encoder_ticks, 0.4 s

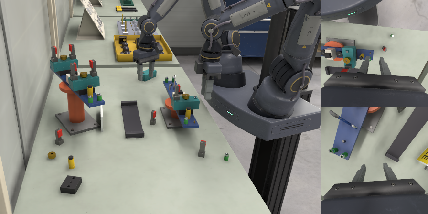R joints -24 26 -40 116 -5 40 62, 393 -279 972, 0 0 -100, 94 33 0, 52. L joints -4 14 23 120 -27 60 28, 342 125 1057, 0 0 -100, 26 97 0, 29. Torso joints 576. Base. Camera 937 1017 1536, -39 -80 -45, -91 41 4
1772,2340,1591,3362,1989,2505,2758,52,2008,2206,2310,3410,1738,2726,2365,29,576,0,0,2048

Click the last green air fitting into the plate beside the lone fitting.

1772,2341,1591,3362,1989,2505,2758,52,2126,2162,2232,3531,1692,2591,2242,29,576,0,0,2048
